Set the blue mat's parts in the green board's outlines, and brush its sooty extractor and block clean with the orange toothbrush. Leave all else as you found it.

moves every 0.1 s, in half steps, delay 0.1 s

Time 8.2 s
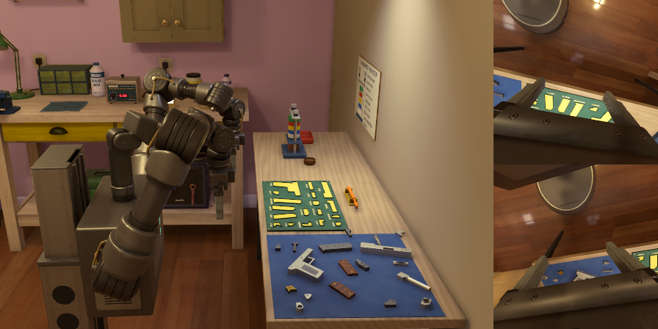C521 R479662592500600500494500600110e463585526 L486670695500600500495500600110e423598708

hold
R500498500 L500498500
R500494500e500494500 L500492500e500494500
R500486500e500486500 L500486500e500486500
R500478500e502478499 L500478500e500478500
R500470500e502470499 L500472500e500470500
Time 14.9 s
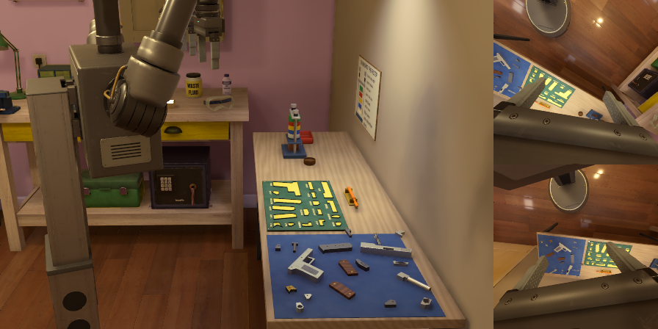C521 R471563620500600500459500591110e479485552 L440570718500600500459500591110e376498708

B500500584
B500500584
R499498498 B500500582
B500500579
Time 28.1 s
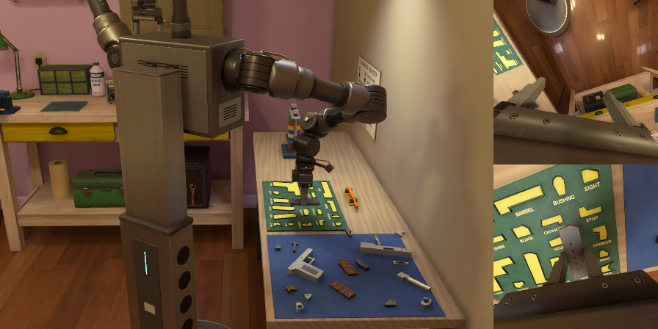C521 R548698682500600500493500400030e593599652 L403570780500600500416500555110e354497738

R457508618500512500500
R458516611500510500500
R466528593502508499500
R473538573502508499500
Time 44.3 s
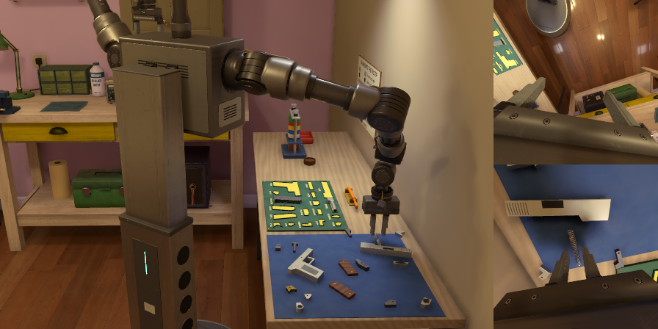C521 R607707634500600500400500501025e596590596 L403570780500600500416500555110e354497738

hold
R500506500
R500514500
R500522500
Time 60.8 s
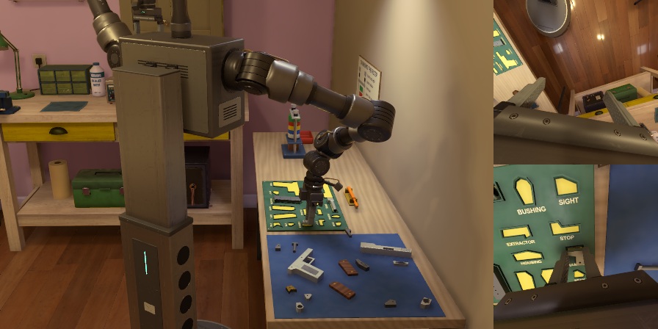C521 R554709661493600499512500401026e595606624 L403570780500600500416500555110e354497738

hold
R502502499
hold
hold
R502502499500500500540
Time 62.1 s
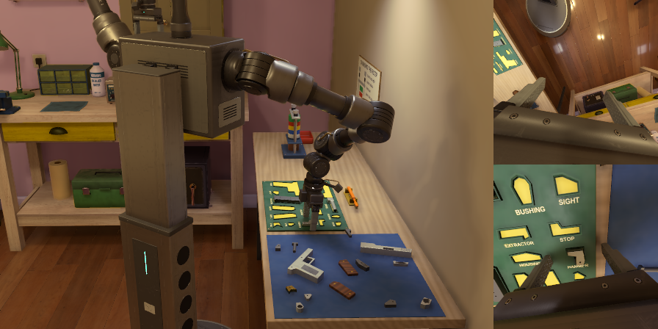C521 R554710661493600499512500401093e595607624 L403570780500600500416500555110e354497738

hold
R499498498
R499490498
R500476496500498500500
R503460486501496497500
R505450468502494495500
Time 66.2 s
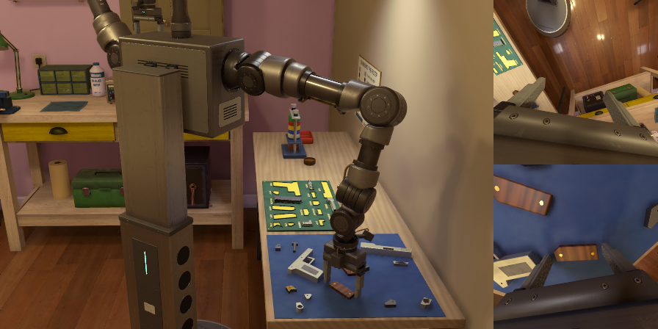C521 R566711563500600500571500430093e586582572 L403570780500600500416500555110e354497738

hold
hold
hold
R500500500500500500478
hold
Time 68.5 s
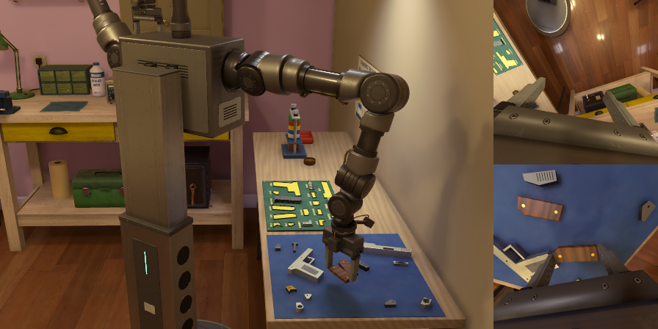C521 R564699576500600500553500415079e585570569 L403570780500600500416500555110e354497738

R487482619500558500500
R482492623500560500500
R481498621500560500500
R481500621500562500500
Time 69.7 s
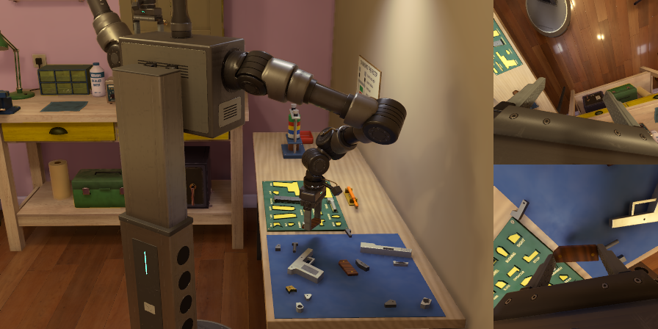C521 R551697641500600501445500417079e594601603 L403570780500600500416500555110e354497738

R465500617498564501500
R465500617499562498500e496536659
R462502616500562500500e489510663
R462502616500562500500e481494664
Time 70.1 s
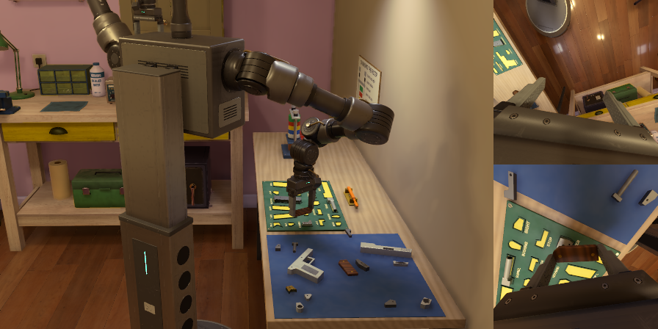C521 R544697664500600500416500445079e594609632 L403570780500600500416500555110e354497738

R461504614500562500500e475486654
R460510611500560500500e464498632
R461518604500556500500e457510608
R467530584500546500500
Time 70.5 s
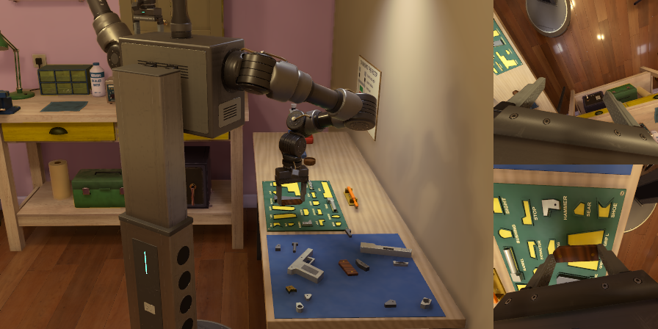C521 R536700687500600500401500485079e587608658 L403570780500600500416500555110e354498738

R475538566500536500500
R484540536500522500500
R492534518
R498522505
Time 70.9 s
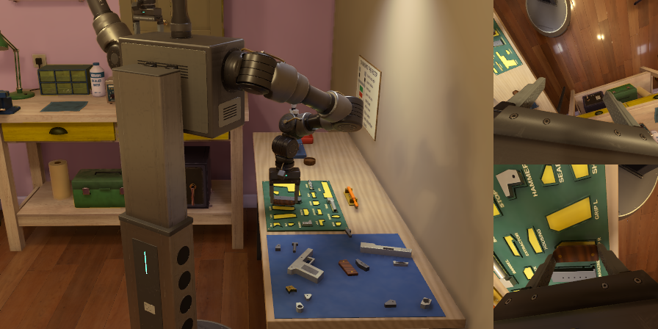C521 R533706694500600499400500498079e581613665 L403570780500600500416500555110e354498738

R500512500
hold
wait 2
R500504500500502500500
R502506499
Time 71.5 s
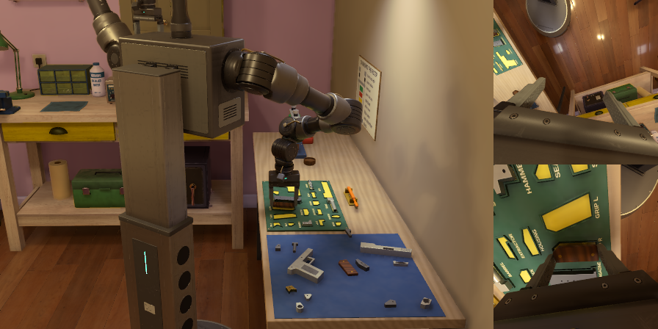C521 R533708694500600500400500498079e581614665 L403570780500600500416500555110e354498738

R501510497
R499510498
R499510498
hold
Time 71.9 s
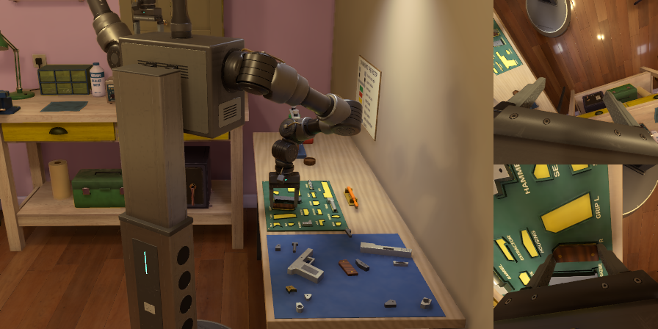C521 R533710694500600500400500499079e580615664 L403570780500600500416500555110e354498738

hold
R500502500
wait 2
R500502500500500500510
R500502500500500500507
hold
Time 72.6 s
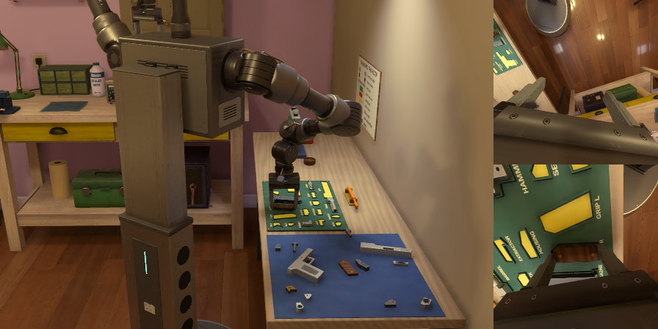C521 R533710694500600500400500499082e580616664 L403570780500600500416500555110e354498738

hold
hold
hold
R499496498
R499484498
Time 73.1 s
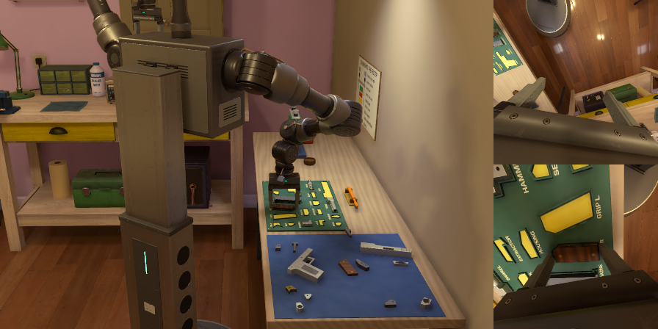C521 R533710694500600500400500499086e581616664 L403570780500600500416500555110e354498738

R505468491500498500500
R515452479500494500500
R529448454500490500500
R544454427500484500500
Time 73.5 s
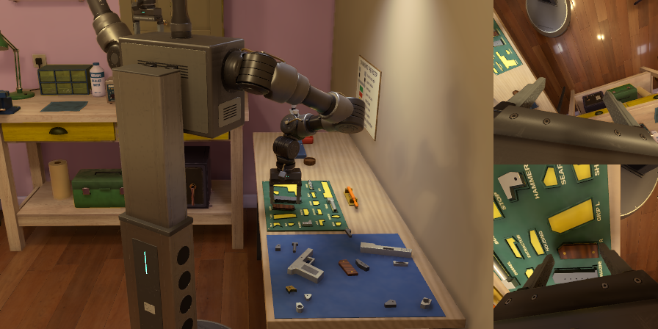C521 R537701688500600500400500495086e585611661 L403570780500600500416500555110e354498738

R552468404500480500500e554460408
R556480392500478500500
R550488388500476500500
R545496385498476501500
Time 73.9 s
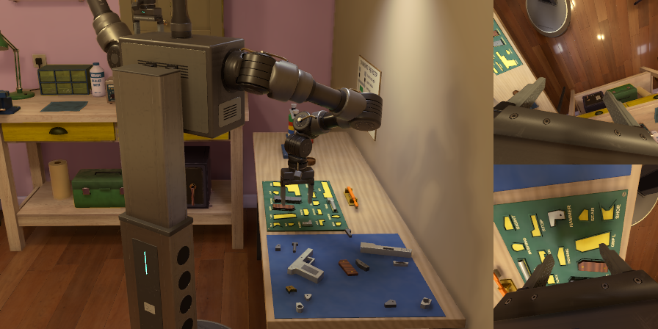C521 R546698671500600500402500482086e594604641 L403570780500600500416500555110e354497738

R538498384498474501500
R533500382500476500500
R525500378500476500500
R520500376500474500500
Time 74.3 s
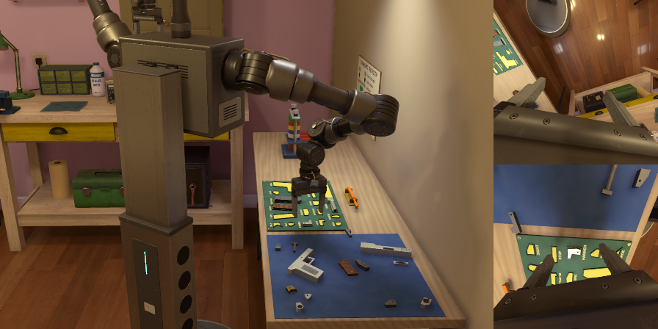C521 R553697646500600500406500465086e597599615 L403570780500600500416500555110e354498738

R513500376500474500500
R505500377500474500500
R498500376500474500500
R490500377500474500500
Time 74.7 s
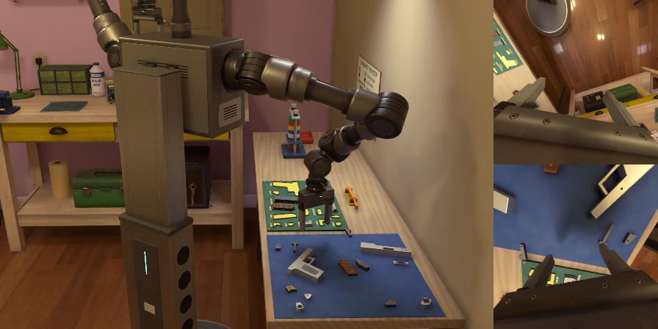C521 R554698626500600500413500451086e593591590 L403570780500600500416500555110e354497738

R484500377501474502500
R479500381503476501500
R475504383502476499500
R470510387502476499500
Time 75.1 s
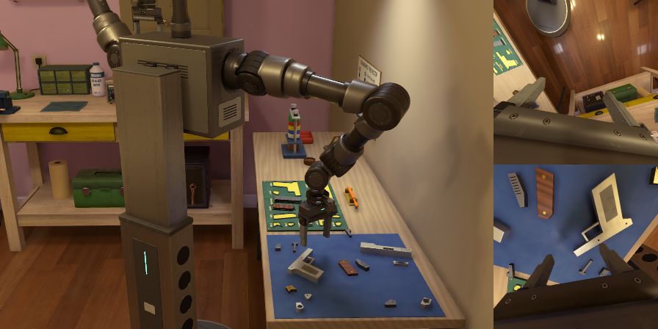C521 R551698602500600500422500438086e588580575 L403570780500600500416500555110e354497738

R470516402500478500500
R471524417500482500500
R480530443500488500500
R487534467
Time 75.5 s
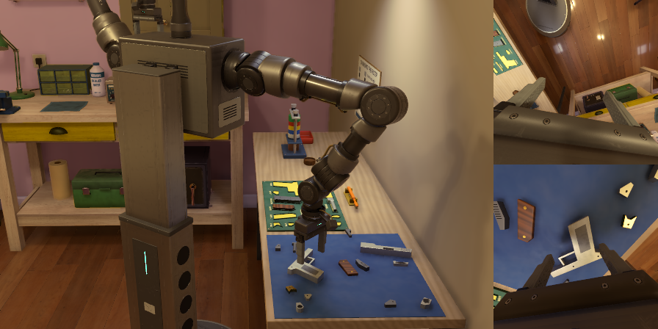C521 R545703585499600500430499428086e586583573 L403570780500600500416500555110e354497738

R495528487
R497518499
hold
hold
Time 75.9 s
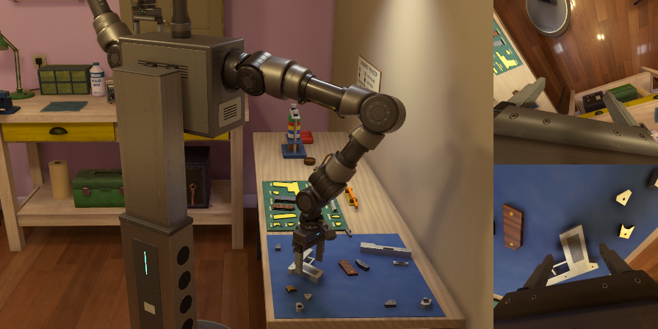C521 R545706584499600500430499428086e586586574 L403570780500600500416500555110e354497738

hold
R501508502500498500473
R501516502
R501524502
R500528500
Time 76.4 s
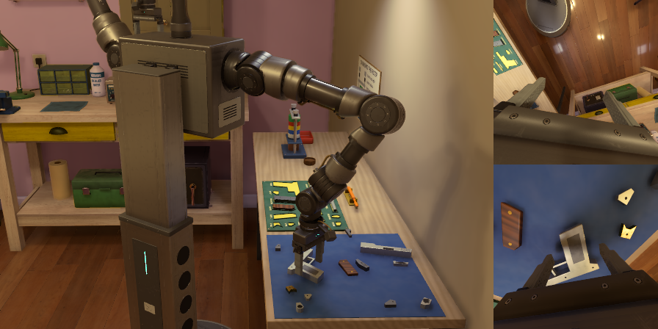C521 R545708584500600500431499428077e586589575 L403570780500600500416500555110e354497738

R500522500
R500514500
hold
hold
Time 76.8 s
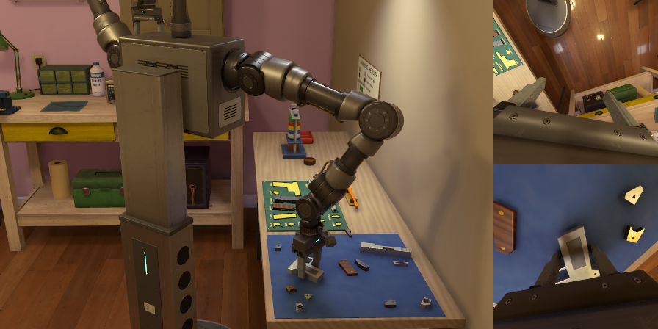C521 R545711584499600500431499428059e586592576 L403570780500600500416500555110e354497738

R500500500
hold
hold
R500500500502500499478
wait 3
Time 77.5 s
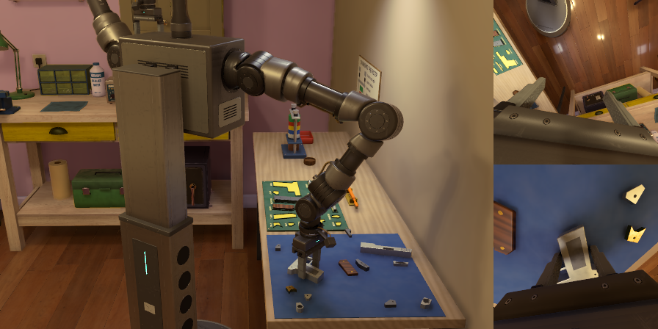C521 R545712584500600500431500428045e586592576 L403570780500600500416500555110e354497738

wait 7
R500498500
R500492500
R501482502
R502464510500494500500
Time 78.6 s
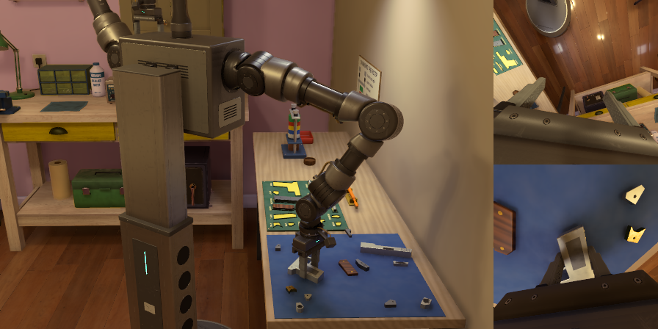C521 R545711584500600500431500428045e586591576 L403570780500600500416500555110e354498738

R506444526500484500500
R514432551500468500500
R521438580502452499500
R527456601503438501500
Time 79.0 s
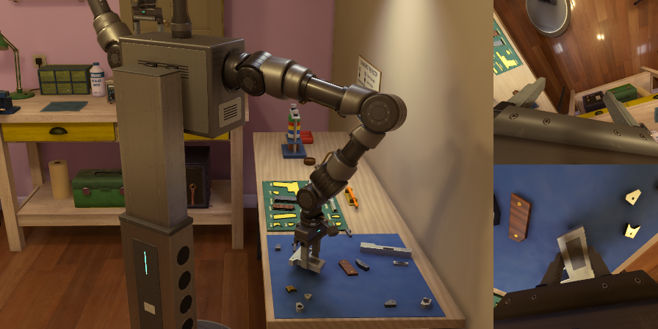C521 R547702590500600499442499419045e587581573 L403570780500600500416500555110e354497738

R528474609503432501500
R527486612503430501500
R523492613502430499500
R521494612500430500500
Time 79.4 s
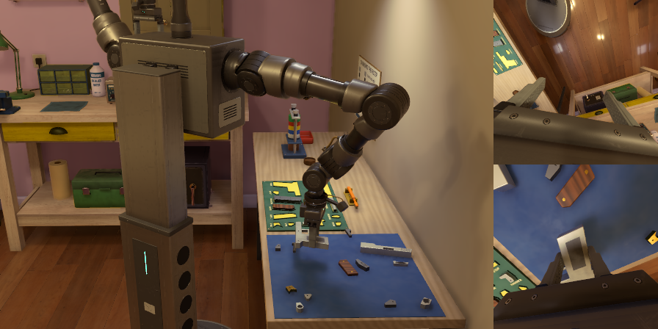C521 R552698613500600500488500401045e590585580 L403570780500600500416500555110e354497738

R518494611500430500500
R516494612500430500500
R512496611501430502500
R509498610501430502500
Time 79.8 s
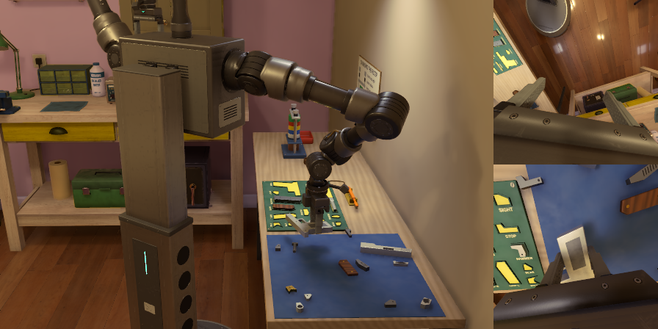C521 R555697632500600500528499404045e594595596 L403570780500600500416500555110e354497738

R507498609501428502500
R505496610500430500500
R502494609500430500500e509522608
R499494612500430500500e505516610
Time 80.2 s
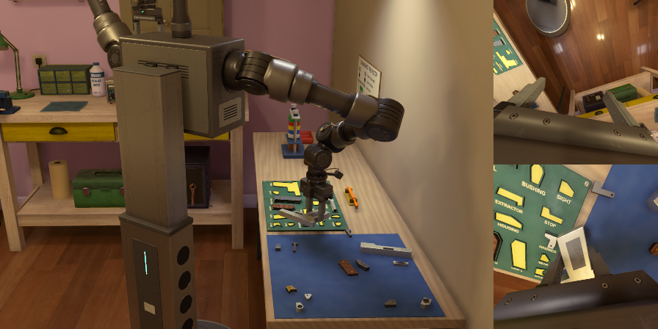C521 R557697652500600499569499427045e596602616 L403570780500600500416500555110e354497738

R496496609501430502500e499510606
R494496610501432502500e493510602
R493496608501432502500e490506599
R490494610501430502500e484504601
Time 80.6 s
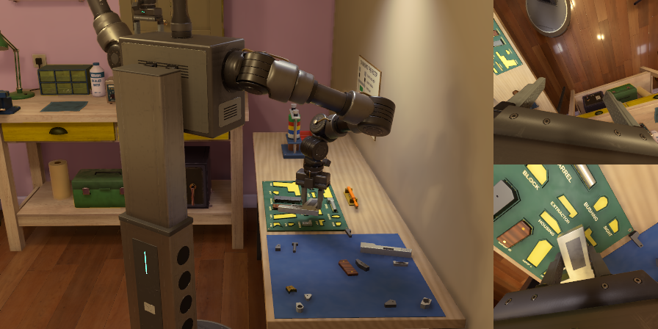C521 R556698673500600500594500466045e595604636 L403570780500600500416500555110e354497738

R487494608500430500500e480500602
R485494609500430500500e475498600
R483494610500430500500e471494600
R480494607500428500500e466492598
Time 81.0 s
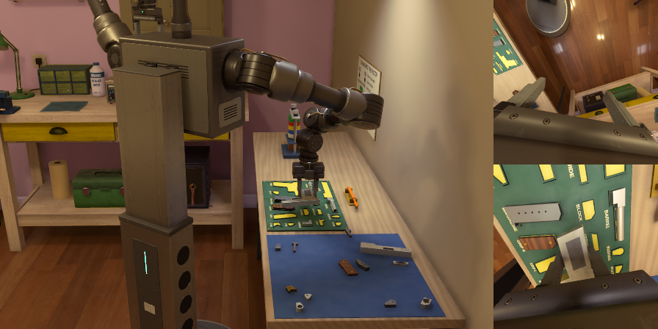C521 R553698696500600500598500517045e590605655 L403570780500600500416500555110e354497738

R476494608500428500500e461490597
R476496607500430500500e455488598
R474494607501430502500e450486595
R471494606500430500500e444484593
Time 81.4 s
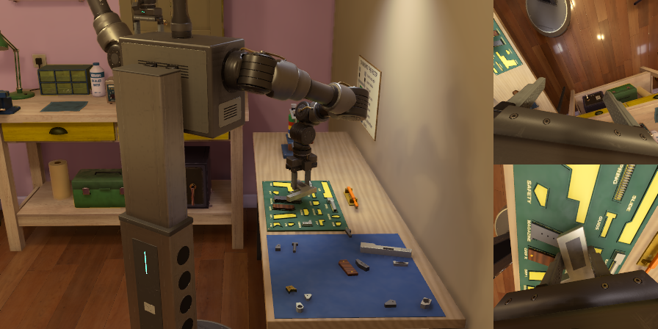C521 R549698714500600500583500555045e582603673 L403570780500600500416500555110e354497738

R467496606500430500500e436484594
R466502604500432500500e426486596
R466508604500432500500
R467516595500438500500
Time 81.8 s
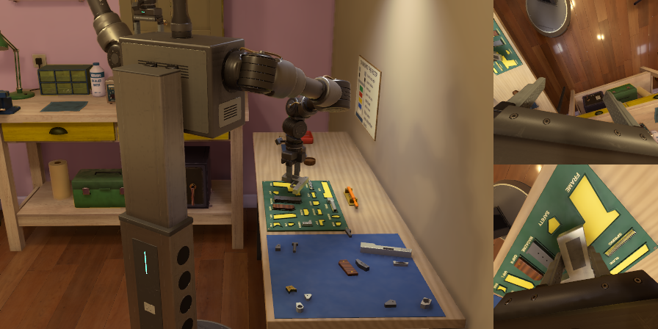C521 R543699734499600500550500587045e568601690 L403570780500600500416500555110e354497738

R471526578499448498500
R478534552499464498500
R487536527499480498500
R495528509
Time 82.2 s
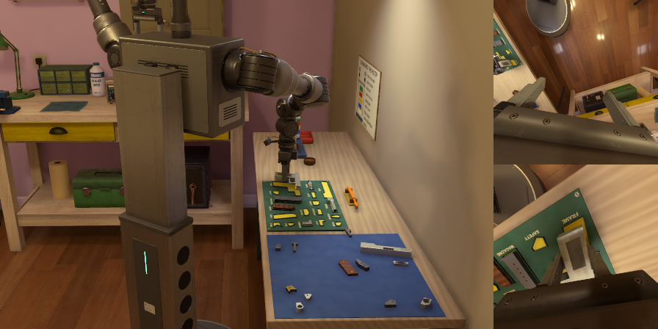C521 R538704749499600500520500598045e554603700 L403570780500600500416500555110e354497738

hold
R501502497500500500500
hold
hold
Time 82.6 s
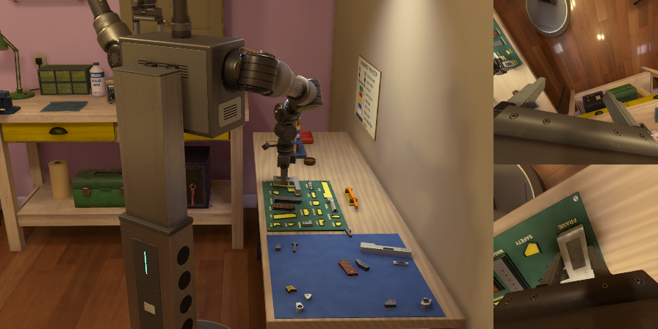C521 R537708749499600500519500598045e553605700 L403570780500600500416500555110e354497738

R499494498499500498500
hold
hold
hold
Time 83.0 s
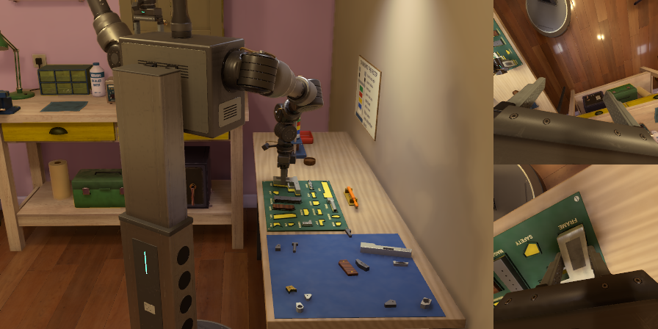C521 R537708749499600500519500598045e553605700 L403570780500600500416500555110e354497738

hold
hold
R501494497
hold
R501494497499500498500
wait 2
R498498501
R498500501
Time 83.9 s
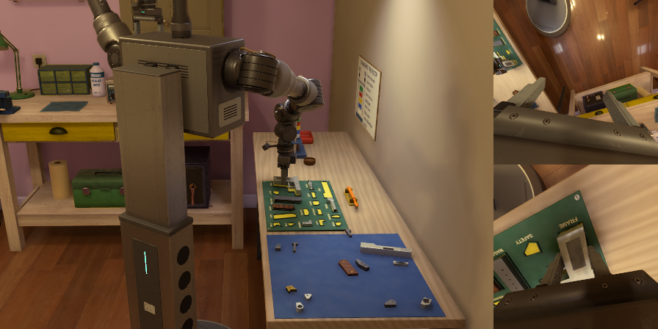C521 R538708749500600500519500598045e553605700 L403570780500600500416500555110e354497738

R498504501
R499506498
R499504498
R499500498
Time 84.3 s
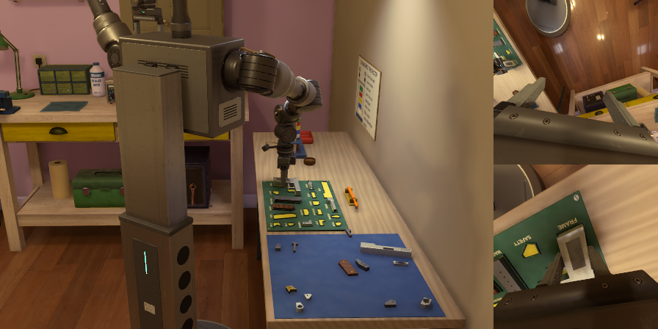C521 R537710749500600500519500598045e552606700 L403570780500600500416500555110e354497738

R500496500
hold
hold
R500500500500500500510
R500500500500500500507
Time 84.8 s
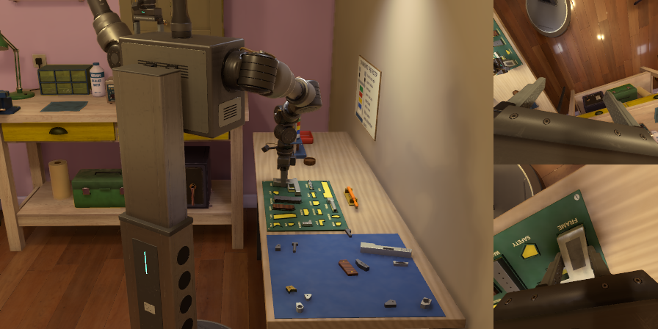C521 R537710749500600500519500598045e551606700 L403570780500600500416500555110e354497738

hold
hold
hold
hold
R499494498
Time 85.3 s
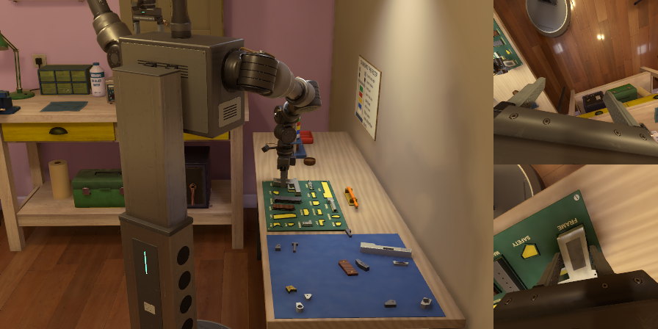C521 R537710749500600500519500598052e551606700 L403570780500600500416500555110e354497738

R499482498
R503466490500502500500
R507452474500506500500
R514450447500512500500
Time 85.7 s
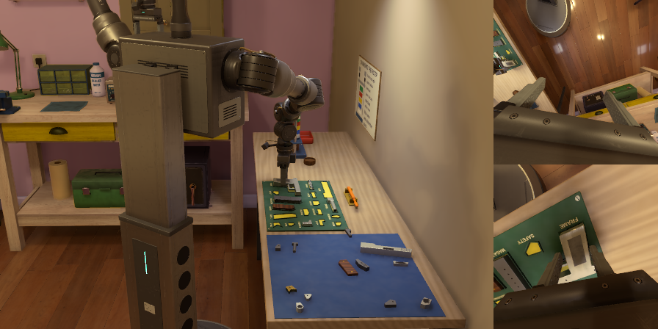C521 R538703746500600500521500598052e556603699 L403570780500600500416500555110e354497738

R520454419500516500500
R524468393498520501500
R526480382499522503500
R527490379499524503500
